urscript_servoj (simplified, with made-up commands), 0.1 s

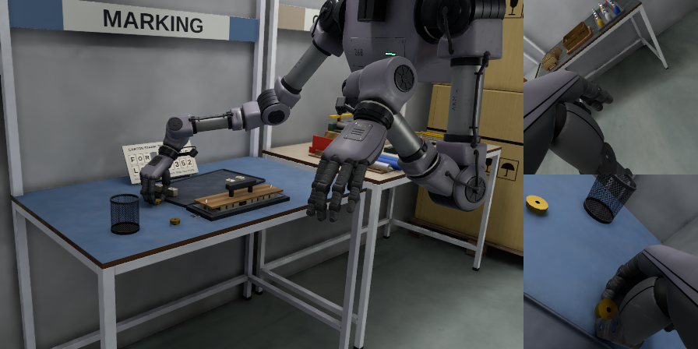R joints 14 33 62 63 -57 -56, 492 -491 16, 0 0 -100, 87 50 0, 22, tips 15 28 124, 22 65 125, 5 65 125, -11 40 63, -27 38 56. L joints -4 7 139 -9 -101 23, 380 330 260, 1 0 -100, -91 -42 -1, 96, tips 15 12 123, 26 -105 124, 5 -106 125, -16 -106 122, -40 -102 103. Torso joints 509. Base. Camera 812 952 501, -41 -87 -26, -91 41 5
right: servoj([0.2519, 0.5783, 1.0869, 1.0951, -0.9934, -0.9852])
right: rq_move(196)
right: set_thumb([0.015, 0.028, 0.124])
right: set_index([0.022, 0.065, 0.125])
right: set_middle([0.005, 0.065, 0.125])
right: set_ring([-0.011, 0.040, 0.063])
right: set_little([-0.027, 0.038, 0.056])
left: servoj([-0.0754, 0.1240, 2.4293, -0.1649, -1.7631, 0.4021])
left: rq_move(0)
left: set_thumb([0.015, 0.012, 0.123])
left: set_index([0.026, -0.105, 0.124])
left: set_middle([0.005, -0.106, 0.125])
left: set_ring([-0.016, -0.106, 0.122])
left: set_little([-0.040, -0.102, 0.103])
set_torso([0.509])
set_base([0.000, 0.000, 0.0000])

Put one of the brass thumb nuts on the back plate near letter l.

right: servoj([0.2310, 0.6035, 1.1540, 1.1052, -1.0293, -0.9597])
right: rq_move(236)
right: set_thumb([0.016, 0.037, 0.122])
right: set_index([0.022, 0.060, 0.124])
right: set_middle([0.005, 0.060, 0.124])
right: set_ring([-0.011, 0.040, 0.061])
right: set_little([-0.027, 0.038, 0.055])
left: servoj([-0.0749, 0.1207, 2.4290, -0.1671, -1.7628, 0.3999])
